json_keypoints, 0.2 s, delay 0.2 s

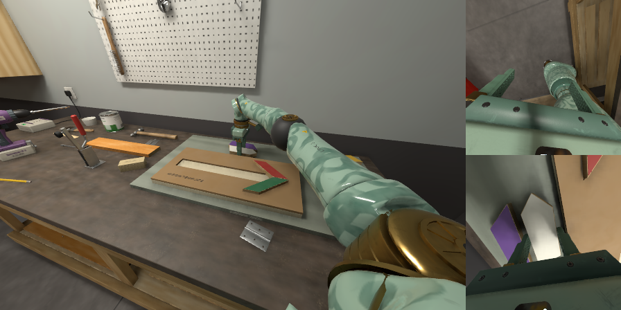R 613 -537 51, 0 -3 -100, -44 90 -3, 52. L 376 317 214, 0 0 -100, 0 -100 0, 110. Base. Head -43 31. Camera 166 -62 416, 62 -58 -52, -68 -73 0
{"right": {"points": [612.5, -532.9, 170.5, 628.5, -569.0, 51.5, 596.5, -504.2, 49.5]}, "left": {"points": [376.5, 317.2, 334.1, 376.4, 252.3, 214.0, 376.4, 382.3, 214.2]}, "base": [0.0, 0.0, 0.000], "head": [-0.752, 0.545]}

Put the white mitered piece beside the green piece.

{"right": {"points": [577.9, -510.2, 221.7, 592.0, -540.4, 102.3, 563.8, -484.7, 101.2]}, "left": {"points": [376.2, 317.4, 334.2, 376.1, 252.5, 214.2, 376.1, 382.5, 214.2]}, "base": [-0.1, 0.0, 0.000]}
